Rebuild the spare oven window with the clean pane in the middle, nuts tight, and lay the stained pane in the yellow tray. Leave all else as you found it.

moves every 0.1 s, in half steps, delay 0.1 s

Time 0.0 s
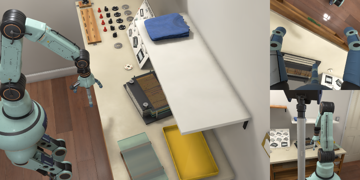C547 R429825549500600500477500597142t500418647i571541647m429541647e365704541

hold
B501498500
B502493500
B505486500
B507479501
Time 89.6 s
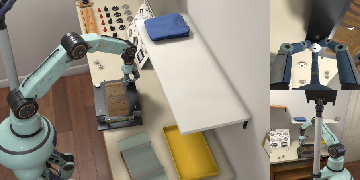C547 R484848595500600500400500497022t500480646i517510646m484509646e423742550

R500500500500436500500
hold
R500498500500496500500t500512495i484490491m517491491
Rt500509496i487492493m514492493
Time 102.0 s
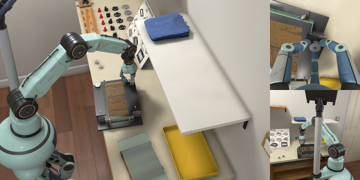C547 R484848595500600500600500499025t500480647i518511647m482510647e423742550

R500496502500394500500t500517491i481488488m521489487
R500496502500392500500t500516492i482488489m521490488
R500496502500394500500
R500494500500394500500
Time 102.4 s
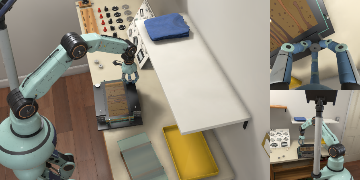C547 R484848595500600500577500563022t500481646i516510646m483509646e423742550

R500494500502394500500
R500496502502394500500
R499496502500394498500
R499496502500392498500
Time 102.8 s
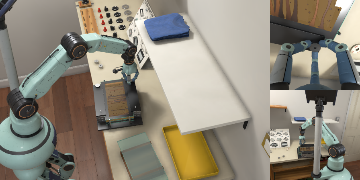C547 R484848595500600500499500600022t500481646i517510646m483509646e423742550

R498496500500394500500
R500500500500396500500
R500500500500396500500
R500500500500392498500
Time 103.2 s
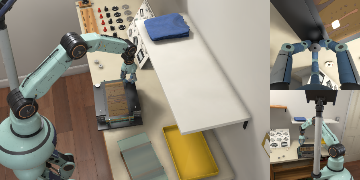C547 R484847595500600500428499569022t500481646i517510646m484510646e423742550

R500500500500392498500
R498500500498394500500
R500500500498394500500
R500500500500402500500
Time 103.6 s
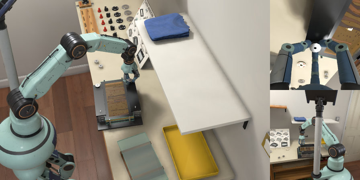C547 R484847595500600500400500495022t500481646i517510646m484510646e423742550

R500500500500440500500
R500500500500478500500
Rt500513494i484490491m517491491
Rt500511495i487492493m514492493
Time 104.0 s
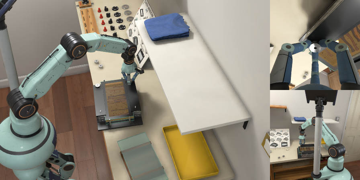C547 R484847595500600500409499459022t500481646i517510646m484510646e423742550

R498496500
R496486501500504500500
R495474503500512500500
R483470513500530500500t500512495i485491492m514492492
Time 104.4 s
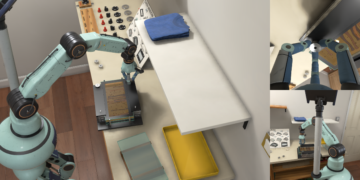C547 R483846595500600500408500461023t500481646i518509646m484510646e422741550

R471472524500552500500t500514494i483490491m516491491
R459484533500576500500t500512495i485491492m514492492
R449494542500594500500t500514494i483490491m516491491
R443498545500604500500t500515493i481489489m518489489
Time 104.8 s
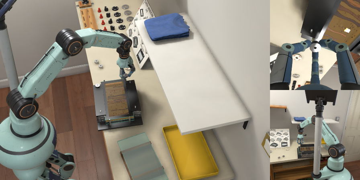C547 R476841601500600500400500506023t500481646i518509646m484510646e418737551

R443500545500606502500t500516493i480489489m519489489
R441498546502608501500
R441500546500608500500
R441500546500608500500
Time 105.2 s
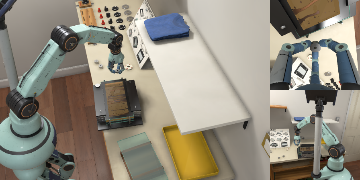C547 R463841611500600500435500576022t500481646i518510646m484510646e413735555

R442500547500608502500
R443500545500608502500
R443500545500608502500
R441500546502608501500
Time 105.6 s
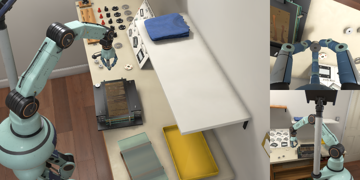C547 R451841621500600500511500599022t500481646i518510646m484510646e407734560

R442500547502608500500
R445502545500604500500
R447506542500598502500
R455518534500584502500
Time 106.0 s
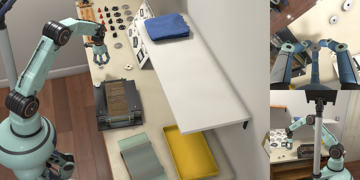C547 R438841631500600500579500561022t500481646i518510646m484510646e401734565

R467534525500562500500t500516492i480489488m518488489
R481554515502538500500
R492566508502518501500
R497572503
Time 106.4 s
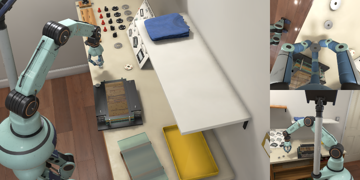C547 R432850636500600500597500526022t500481646i517510646m484509646e399738571

R500570500
R500558500t500514493i482490490m517490490
R500546500t500516492i480489489m519489489
R500530500t500513494i483491491m516490491
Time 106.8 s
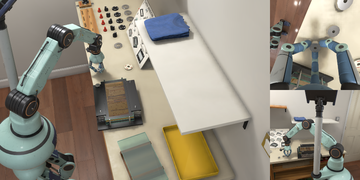C547 R431864636499600500597501524022t500481646i517510646m484509646e402746575

R500518500t500511495i486492493m513492493
hold
hold
hold
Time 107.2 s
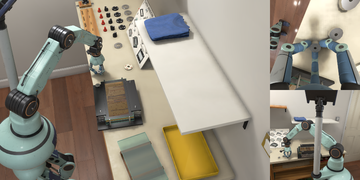C547 R432868636500600500597500524023t500481646i517510646m483510646e403749576

R500500500t500508496i490494495m510494495
Rt500503499i496498499m504498499
Rt500499500i501501500m499501500
Rt500497500i503501500m497502500
Rt500495500i504502500m496502500
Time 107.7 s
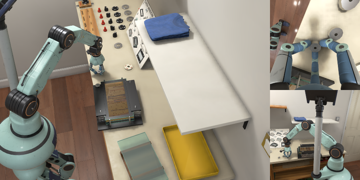C547 R432868636500600500597500524026t500480647i519511646m482511647e403749576

Rt500492500i506503500m494503500
Rt500495500i504502500
Ri502501500
hold
